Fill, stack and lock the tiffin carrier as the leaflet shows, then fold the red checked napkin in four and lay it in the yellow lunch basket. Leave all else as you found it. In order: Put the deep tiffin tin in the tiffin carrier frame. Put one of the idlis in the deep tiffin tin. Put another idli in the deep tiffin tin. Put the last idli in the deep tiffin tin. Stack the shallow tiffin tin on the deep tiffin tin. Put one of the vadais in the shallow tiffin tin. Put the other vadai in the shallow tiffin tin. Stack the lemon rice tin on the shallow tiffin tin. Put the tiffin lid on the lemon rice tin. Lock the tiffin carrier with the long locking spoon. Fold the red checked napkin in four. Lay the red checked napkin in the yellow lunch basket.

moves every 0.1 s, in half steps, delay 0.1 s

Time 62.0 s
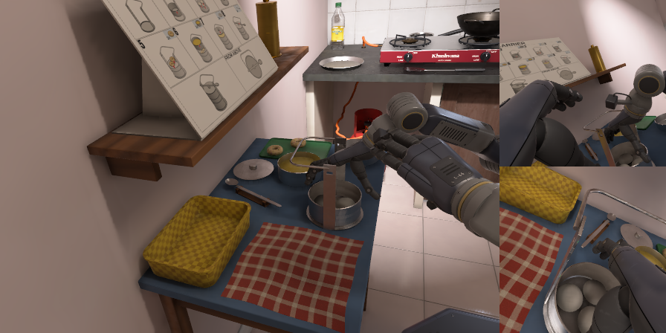C530 R543626427487597480413498550096t515464607i521629607m504630609r487630605l469625584e641614434 L556579373495563577540572443096t515512623i521394624m504394625r487393622l472396602e609616356

R599502472510498495500
R600504497510498495500
R594506526508498494500
R573508563507498492500
R546508590
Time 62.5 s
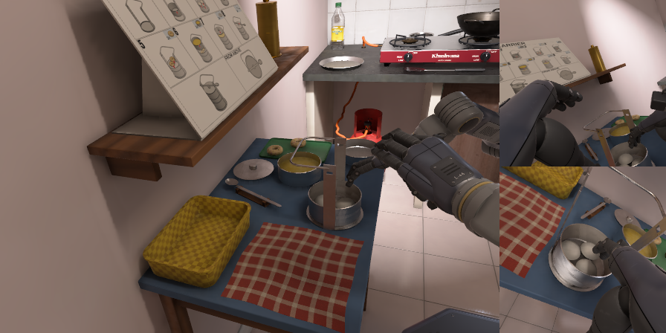C530 R568627425491599488412498548096t515464607i521629607m504630609r487630605l470624584e654615456 L557579373495563577540572443096t515512623i521394624m504394625r487393622l472396602e609616356

R523508605503500497500
R512508605503500497500
R509508603
R511506600501500498500
R513506601503500500500e549468532
